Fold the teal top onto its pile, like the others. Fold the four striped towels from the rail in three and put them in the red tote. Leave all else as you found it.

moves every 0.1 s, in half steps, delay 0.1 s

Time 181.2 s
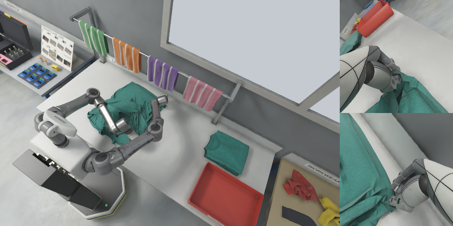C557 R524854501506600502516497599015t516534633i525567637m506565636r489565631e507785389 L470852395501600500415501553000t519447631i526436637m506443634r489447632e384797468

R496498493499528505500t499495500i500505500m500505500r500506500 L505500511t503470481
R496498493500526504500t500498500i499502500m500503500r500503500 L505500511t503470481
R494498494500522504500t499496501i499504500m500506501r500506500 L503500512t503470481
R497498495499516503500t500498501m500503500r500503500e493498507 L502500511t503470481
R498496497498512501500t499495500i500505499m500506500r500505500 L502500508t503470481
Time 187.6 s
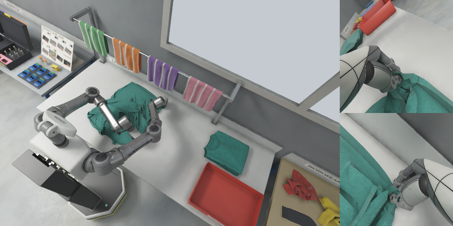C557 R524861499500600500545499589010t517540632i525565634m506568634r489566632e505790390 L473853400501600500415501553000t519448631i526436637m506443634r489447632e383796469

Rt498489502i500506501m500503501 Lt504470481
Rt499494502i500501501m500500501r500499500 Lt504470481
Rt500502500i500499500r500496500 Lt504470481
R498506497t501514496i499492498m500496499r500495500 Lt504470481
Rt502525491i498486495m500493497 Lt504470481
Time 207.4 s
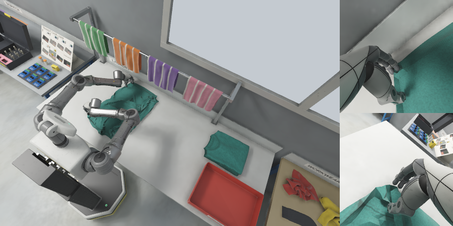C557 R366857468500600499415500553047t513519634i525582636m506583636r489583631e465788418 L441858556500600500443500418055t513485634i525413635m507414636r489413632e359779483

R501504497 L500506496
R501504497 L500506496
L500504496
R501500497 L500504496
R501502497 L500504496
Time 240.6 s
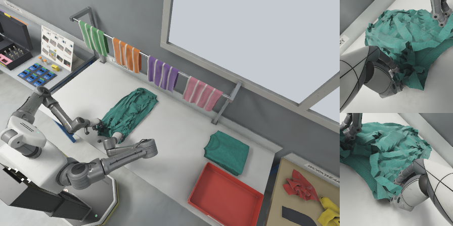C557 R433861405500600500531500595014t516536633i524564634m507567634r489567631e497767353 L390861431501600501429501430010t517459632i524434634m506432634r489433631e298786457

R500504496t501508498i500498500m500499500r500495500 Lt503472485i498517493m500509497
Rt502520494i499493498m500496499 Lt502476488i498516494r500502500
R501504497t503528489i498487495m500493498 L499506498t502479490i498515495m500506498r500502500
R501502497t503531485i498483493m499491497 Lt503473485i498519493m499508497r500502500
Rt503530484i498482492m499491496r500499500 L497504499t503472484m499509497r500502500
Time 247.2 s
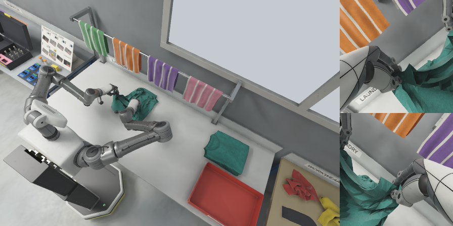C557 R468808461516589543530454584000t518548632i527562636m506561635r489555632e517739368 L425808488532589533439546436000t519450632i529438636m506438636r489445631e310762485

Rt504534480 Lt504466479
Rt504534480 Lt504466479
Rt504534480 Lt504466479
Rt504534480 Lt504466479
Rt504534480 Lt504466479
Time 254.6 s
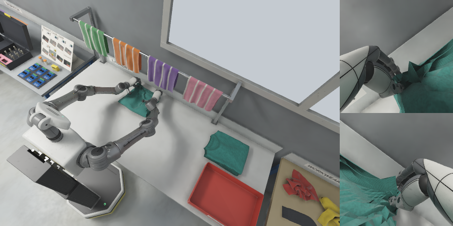C557 R514851522523583551534444575016t516532635i525565635m507565635r489565632e493787397 L465851553536583543447556436014t516466635i525436635m507436635r489435631e359798475

R507494508t499496499i500504500m500504500r500505500 L505494511499500503500t500502500i500495500m500495500r500495500
R508492509498500501500t500501499m500502500r500502500 L505492511499500503500t500501500i500498500m500498500r500498500
R509492506498500501500t500499500i500505500m500505500r500505500 L502490508497500502500t499504500i500495500m500495500r500495500
R507488503497500502500t500501500i500503500m500503500r500502500 L500488507t500501500i500499500m500499500r500499500
R502480496t500497500i500505500m500505500r500505500 L495478503498500501500t499504500i500496500m500496500r500496500
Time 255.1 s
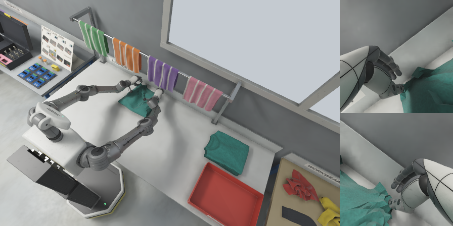C557 R517851525522584549534446577025t515529634i525570635m507570635r489571632e489788400 L466851556534585541446553435021t516468634i525431635m507431635r489430631e364797473

R501470490497500499500t500500501i500501500m500501500r500501500 L489470497498500501500t500501500i500499500m500499500r500499500
R500456481t499497500i500504500m500504500r500504500 L482456494499500503500t499504500i500496500m500496500r500496500
R502448476498500501500t500499500i500501500m500501500r500501500e533440492 L478450490t500501500i500499500m500499500r500499500
R502448473497500502500t499496499i500504500m500505500r500505500e530438491 L474448488497500502500t499504500i500496500m500496500r500496500e468444531
R503454470t499493500i500507500m500507500r500507500e526444489 L471456487t499507500i500494500m500494500r500494500e469446526
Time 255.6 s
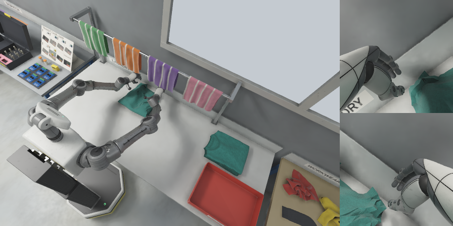C557 R518842522521585547535448578031t515527634i525574635m507574635r489575632e496777398 L463842556533585540445552434028t515471634i525427635m507427635r489426631e358788480

R502462464494500501500t498491500i500510500m500510500r500510500e526448482 L467462485495500503500t498510500i500491500m500491500r500491500e469450521
R499470456492500502500t498491500i500510500m500509500r500509500e525450480 L463470478494500506500t498511500i500489500m500489500r500490500
R494472443493500504500i500506500e530448472 L455472469494500506500r500492500
R491474431491500505500e533444466 L445476459492502507500
R486476419489498505500 L437476450491502508500
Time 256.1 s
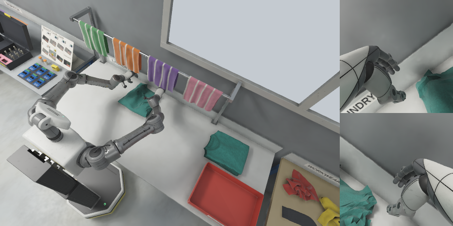C557 R517833510520588543536453580054t513516634i525586635m507586635r489587632e505760391 L453833550530588536444547432053t513484634i525414635m507414635r489414631e345774486

R482476413489498505500e528438457 L431476444491502508500
R480478405487498506500e527436451 L425478438489502509500
R478480399487498506500e523436449 L422480433489502509500
R476482395485498507500 L421480431487502510500
R475482393485498507500e523456434 L417482429488502512500e435444497
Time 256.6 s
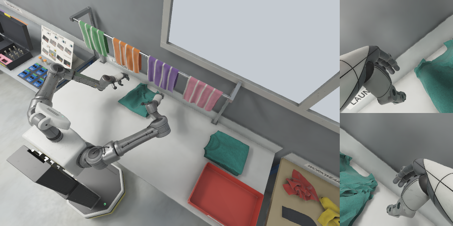C557 R512828485515593535536462585055t513515634i525587635m507587635r489587632e513743377 L433828534524593529440538430055t513485634i525414635m507413635r489413631e325760489

R474482396484498505500e524466432 L420482429488502512500e440446490
R474486396484498505500e522478428 L422484430487502510500e442454489
R475486401487498506500e519480430 L425486431487502510500e444460485
R476486407487498506500e516488430 L428486436489502509500e446464484
R480488416489498505500e512490439 L435488443491502508500e454468481
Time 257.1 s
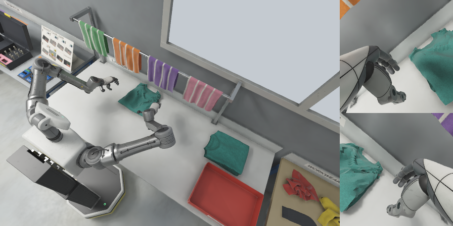C557 R505824458510597524537474589055t513515634i525587635m507587635r489587632e520734357 L412824516517597519436526427055t513485634i525414635m507413635r489413631e307747486

R482490424490500503500 L444490450492502507500e462472483
R484490439490500503500e505490457 L453492458492500507500
R488492453e507502461 L464492468494500506500
R494498471497498502500e504506476 L480496482
Re501502495 L493498492
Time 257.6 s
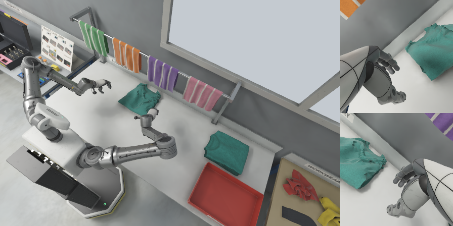C557 R501822441508598517537481591055t513515634i525587635m507587635r489587632e522732342 L399822505512598514435518426055t513485634i525414635m507413635r489413631e295740481

R499500498498500501500
hold
hold
hold
hold
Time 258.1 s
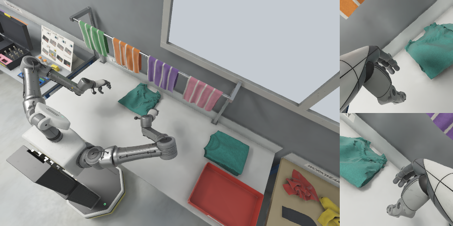C557 R501822441507598516537482591055t513515634i525587635m507587635r489587632e522732341 L399822505512598514435518426055t513485634i525414635m507413635r489413631e295740481

hold
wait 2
L499500498 B500498500
B500491500
B500479500
L504496495 B500466500
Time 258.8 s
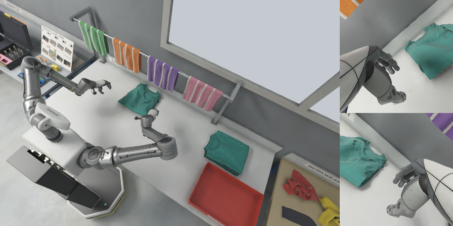C557 R502821440507598516537482591055t513515634i525587635m507587635r489587632e523732340 L400822504512598513435518426055t513485634i525414635m507413635r489413631e296740480

B500454500
B500445500
B500439501
B500437501
B501435500
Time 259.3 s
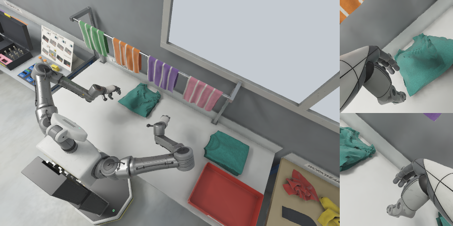C557 R526822425507598516537482591055t513515634i525587635m507587635r489587632e545732327 L424822489512598514435518426055t513485634i525414635m507413635r489413631e317740467

B501437500
B500441500
B500450500
B500459500
B500470500
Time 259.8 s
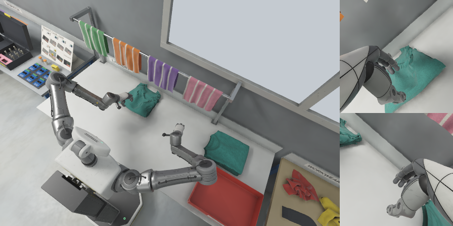C557 R553822409507598517537482591055t513515634i525587635m507587635r489587632e572732311 L451822473511598514435518426055t513485634i525414635m507413635r489413631e344740451

B500483500
hold
hold
hold
hold
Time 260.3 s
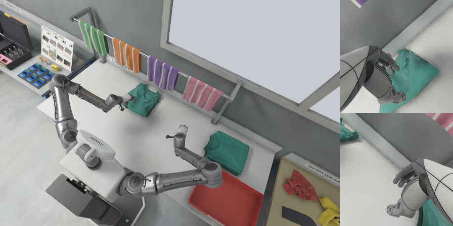C557 R557822407507598516537482591055t513515634i525587635m507587635r489587632e579732307 L455822470512598513435518426055t513485634i525414635m507413635r489413631e351740446

hold
hold
hold
hold
R474500516500502500500 L491502508t500501500
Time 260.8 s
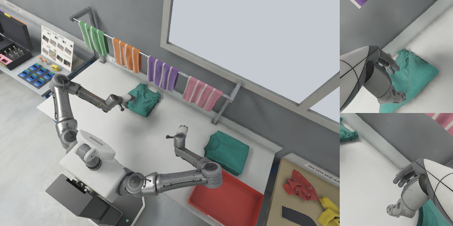C557 R557822407507598516537482591055t513515634i525587635m507587635r489587632e579732306 L455822470512598514435518426055t513485634i525414635m507413635r489413631e351740446

R451504532500506500500t500499500m500501500r500501500 L483504515500502500500i500499500m500499500r500499500
R434506545498508501500i500501500e486506588 L476506522499504503500
R425506550498510501500e477504601 L473506525t500501500
R420506553500510500500t500499500m500501500r500501500e469506607 L473504528501504502500t500501500i500499500m500499500r500499500
R416506555500510500500t500498500i500501500e461508610 L472506527501504502500t500501500i500499500r500499500
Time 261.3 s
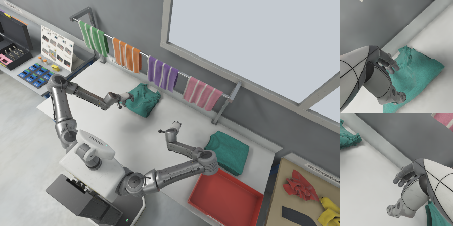C557 R543823417507599515543483589057t513515634i525587635m507587635r489588632e576733322 L451824475510599513433517428057t513486634i525413635m507413635r489412631e348740445

R413506557498510501500i500501500m500501500r500501500e452510613 L471506529499504503500t500501500i500499500m500499500r500499500
R411508561498510501500i500502500m500501500r500501500e445512610 L469508530499504503500t500502500i500498500m500499500r500499500
R409508562500512500500e435512609 L469508530
R409508562500512500500t500499500m500501500r500502500e428516605 L469510530499504503500m500499500r500499500
R409508562500512500500e424518598 L469508530r500499500
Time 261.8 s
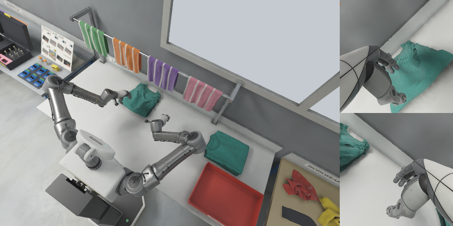C557 R520826434507599513552485584060t512513634i525589635m507589635r489589632e563735351 L443826484509599512430515430060t512487634i525411635m507411635r489411631e343740443

R413512562500512500500t500499500i500501500m500501500e423524589 L471510529501504502500t500501500i500499500m500499500r500499500
R419512559501510502500e421526578 L474512527r500499500
R424514555501510502500t500499500i500501500m500501500r500501500e422526568 L476514526m500498500r500499500
R431514551501512502500m500501500e424528560 L478514525498502501500r500499500
R437516550501512502500e426530552 L479516524
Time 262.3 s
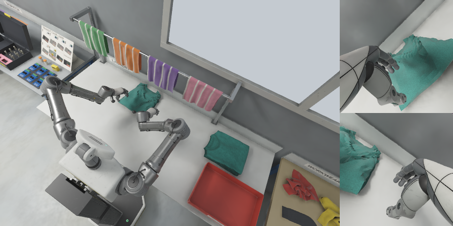C557 R497830450507599511561487578062t512512634i525590635m507590635r489591632e543740374 L435830492508599512428514432062t512488634i525410635m507410635r489409631e341740441

R446526549503510501500 L483526522501500502500
R451536551503510501500 L483536522
R456548550503512501500 L485546521
R460556550503512501500e426564533 L485556518e502530508
R469550542503510501500e435556523 L489550516e511546510
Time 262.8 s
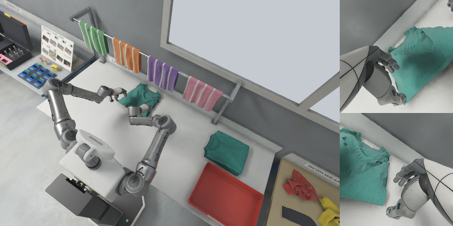C557 R484840465508599511569487571063t512512634i525590635m507590635r489591632e524752386 L431840499507599511427513432063t512488634i525410635m507409635r489409631e341746442

R476540531503508501500e447548516 L493540511
R489522513 L497522502
R499506503 L499504498
R503496498503500501500
hold
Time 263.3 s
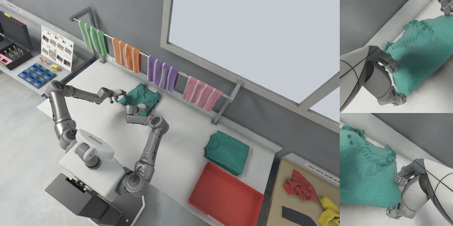C557 R479847471508599511572487568063t512511634i525590635m507590635r489591632e513760389 L429848501507599512427513432063t512488634i525410635m507409635r489409631e341753443

hold
hold
R503500498
L503496498
R503498498
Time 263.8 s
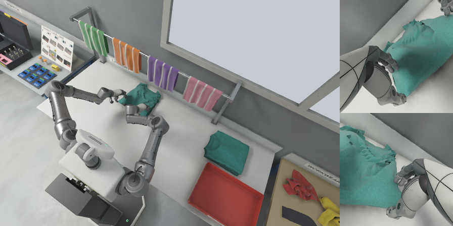C557 R480848471508599511573487568063t512511634i525590635m507590635r489591632e513761389 L429848501507599512428513432063t512488634i525410635m507409635r489409631e341753443

hold
hold
hold
R501508497 L501508497
R502518499498500501500 L503518498498500501500
R503524501497500502500 L504526500
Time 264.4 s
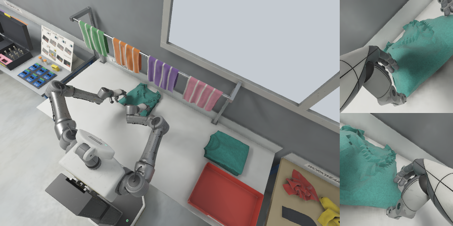C557 R480848471508599512573487568063t512511634i525590635m507590635r489591632e513761389 L429848501507599512428513432063t512488634i525410635m507409635r489409631e342754443

R503526501 L504526500497500502500
R502524499499500503500 L502522499
R501518497499500503500 L503516498498500501500
R501508497 L502508499
L501502497
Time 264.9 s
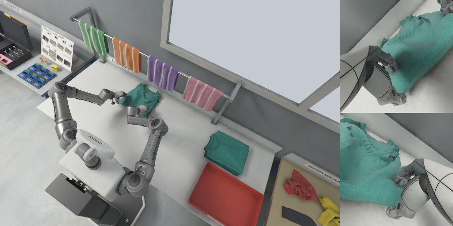C557 R480855472506599509573490568063t512511634i525590635m507590635r489591632e512767389 L430855502506599509427511432063t512488634i525410635m507409635r489409631e344758445

R501498497
hold
Li500499501
hold
Ri499501500
R501498495
hold
R501498497 Li500500499
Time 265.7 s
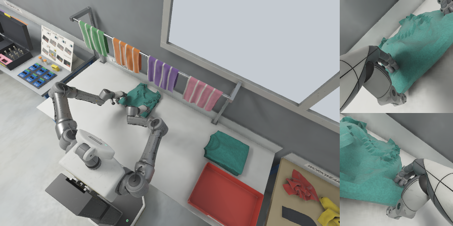C557 R480855471506599509573490568063t512511634i524591635m507590635r489591632e512767389 L430855502506599509427510432063t512488634i525409636m507409635r489409631e344759445

hold
Ri501500501
hold
R501500497 L501502497
R501504497 L501504497
R501504497 L501506497
R501504497i500500499 L501506497
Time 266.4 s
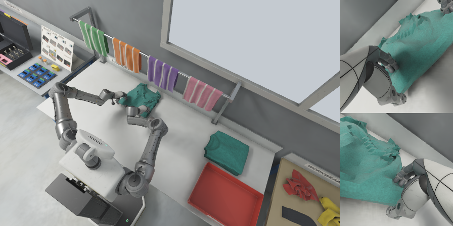C557 R480856471506599509573490568063t512511634i525591636m507590635r489591632e512767389 L430856502506599509427510432063t512488634i525409635m507409635r489409631e344759445

R502504496 L501506497i499500500
R502504496 L501504497
R501504497
L501500497i500500501
L501502497
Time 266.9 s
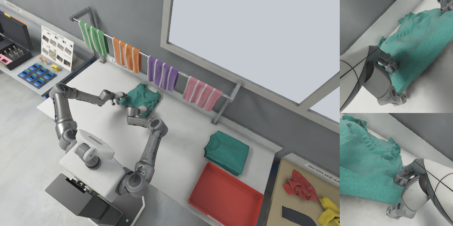C557 R480857471506599509573490568063t512511634i525591635m507590635r489591632e512769389 L430857502506599509427511432063t512488634i524409635m507409635r489409631e345761445

R501500497 L501506497
R501502497 L501506497
R501504497 Li501500500
R501504497
Rt500502500i500497500m500498500r500498500 Lt500498500m500502500r500502500
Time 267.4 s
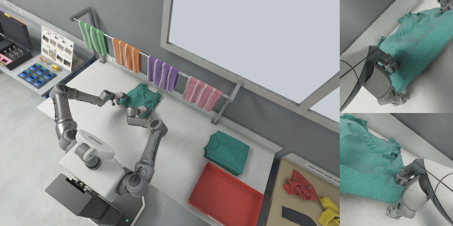C557 R480858471506599509573489568063t512511634i525591635m507590635r489591632e512769389 L430858502506599509427511432063t512488634i524409636m507409635r489409631e345762445

R501500497t500505500r500495500 Li500503500m500503500r500503500
R501502497t501518498i499490500m500495499r500494500 L501502497t501489499i499506500m500503500r500505500
R501504497t500502500i500498500m500499500r500498500 Lt500499500i500501500m500501500r500501500
R501504497t500511499i499491500m500495500r500497500 Lt500499500i500503500m500503500r500502500
Rt499494501i500499500m500498501r500499500 Lt500496500m500502500r500503500
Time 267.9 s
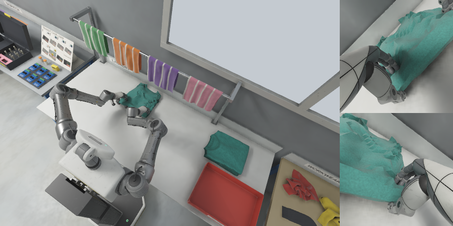C557 R480859471506599509573489568048t514523633i525586635m507587635r489586632e512770389 L430858502506599509427511432054t513482634i525411636m507412635r489413631e345762445

Ri500498500 L498502497t501484498i500508499m500504499r500504500
R500502496 Lt500501500i500501500m500501500r500501500
Rt500501500i500497500m500497500r500497500 Lt499503500i500504500m500503500r500501500
R501502497t500506499m500498499r500496500 Li500505500m500503501r500502500
R499502498t502520497i499490499m500494499r500495500 L500504496t500501500i500505500
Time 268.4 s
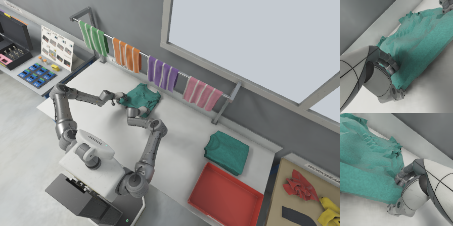C557 R480859471506599510573489568052t513517634i525586635m507585636r489585632e512770389 L430859502506599509427511432050t514480634i525412636m507415635r489416631e344762445

Rt500500499i500499500m500498500r500500499 Li500505500r500501500
R498502497t500502500i500497500r500500499 Lt500493499m500502499r500502500
R500504496t500509498i500491499m500496499r500497500 Lt501480496i499511498m500506498r500504500
Rt502522495i499485498m499492498r500495500 Lt500499501i500504500m500502500r500502500
Rt503530490i498480496m499490497 Lt499503501i500501500r500502500
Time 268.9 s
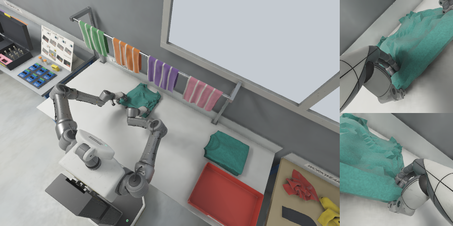C557 R480859471506599510573489568039t515527633i525583635m507581635r489581631e511771389 L430859502507599510427511432040t515474633i525415635m507420635r489419631e344762445

Rt501518494i499485497m500492499r500496500 L501504497t500490498i499510499m500504500r500504500
Rt499505499i500491498m500496500r500495500 Lt502472492i499518497m499509498
Rt498498502i500493499 Lt503467488i499522496m499511497
Rt498494502i500495499m500499500r500499500 L498504497t502475490i499520495m500510497r500504500
Rt498487504i500503501m500500501 Lt499490497i499513497m500506499r500505500
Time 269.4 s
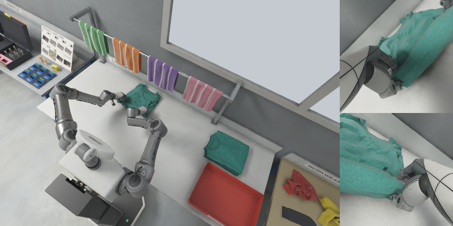C557 R480859471506599510573489567017t517542630i525575634m506574634r489573631e511771389 L431859502507599509427511432009t519453628i524426634m506429633r489424631e345763445

Rt499495502i500501501m500501501r500499500 L498506497t498496500i499511498m500504500r500506500
Rt500506499i499496500m500499500 L498506497t498501501i499508499m500503500r500505500
Rt501517495i499491498m500496499 Lt498504502i499506500m500502501r500504500
R499504498t502521493i499487497m500494498r500499500 Lt498504502i500505500
Rt503529487i499480494m500490497r500499500 L498504497t498506502i500504500m500499501
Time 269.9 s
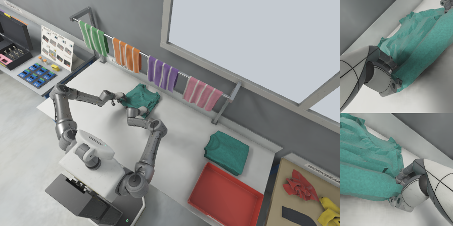C557 R480859471506599510573489568020t517538632i524575635m507574635r489572631e511771389 L431859502507599510427511432007t518454630i524428635m506433634r489432631e345763445

Rt503529485i498479493m499489496 Lt498510503i500498500m500499501
R498506497t503527486i498478493r500498500 Lt499497500i500505499m500502500r500502500
Rt503527486m499489497 Lt501484495i499511497m500505498
R500504496t503527486i498477493r500498500 Lt503474490i499516496m500508497
Rt503527485m500488496r500498500 Lt502474487i498519494m500508496r500501500
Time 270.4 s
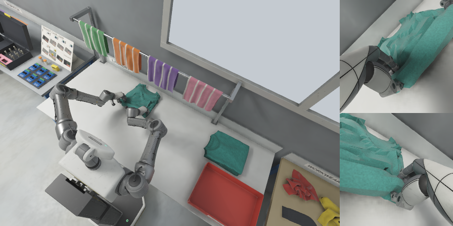C557 R480859472506599510573489568010t518546630i525574635m506572634r489570631e511771389 L430859502507599509427511432009t518457632i525428635m506435635r489434631e345763445

Rt503528485i497476492m500487496r500498500 Lt503472484i498521492m500510496r500502500
Rt503528485r500498500 Lt503472484i497522492
R498504497t503528485r500498500 Lt503472484m499510496
Rt503529484i498475491m499487495 Lt503472484i497522492m499511496r500501500
Rt503529484 Lt503471483
Rt503529484 Lt503471483i498522492m500511496r500501500
Rt503529484 Lt503470483
Rt503529484 Lt503470483m499511495r500501500
R500502496t503529484 Lt503470483i497522492m499512495r500501500
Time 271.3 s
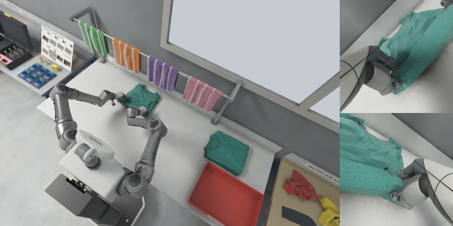C557 R480859472506599510573489568010t518547630i525573635m506572635r489568632e511771389 L430859502507599510427511432002t518452631i525432634m506436634r489438631e345763445

Rt503529484 Lt503470483
Rt503529484 Lt503470482r500501500
Rt503529484 Lt504469482i497523491
Rt503529484 Lt504469482
Rt503529484 Lt504469482i496523491
Rt503529484 Lt504469482m500513495r500501500
Rt503529484 Lt504469482
Rt503529484 Lt504469482
Rt503529484 Lt504469482
Rt503529484 Lt504468482i497523491
